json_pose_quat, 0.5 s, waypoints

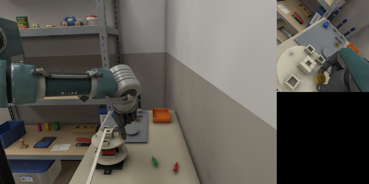R 467 -304 102, 1 0 -100, 18 98 0, 9, tips 9 28 124, 19 60 126, 7 44 70, -10 41 61, -22 41 56. Base. Camera 389 -793 397, 26 92 -30, 96 -29 -4
{"arm": {"position": [0.467, -0.304, 0.102], "rotation": [0.003, 0.088, 0.996, -0.002], "gripper": 0.009, "thumb": [0.009, 0.028, 0.124], "index": [0.019, 0.060, 0.126], "middle": [0.007, 0.044, 0.070], "ring": [-0.010, 0.041, 0.061], "little": [-0.022, 0.041, 0.056]}, "base": [0.000, 0.000, 0.000]}

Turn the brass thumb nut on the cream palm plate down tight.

{"arm": {"position": [0.467, -0.305, 0.102], "rotation": [0.005, 0.085, 0.996, -0.005], "gripper": 0.017, "thumb": [0.015, 0.023, 0.124], "index": [0.017, 0.067, 0.126], "middle": [0.007, 0.044, 0.069], "little": [-0.021, 0.041, 0.055]}, "base": [0.000, 0.001, -0.001]}
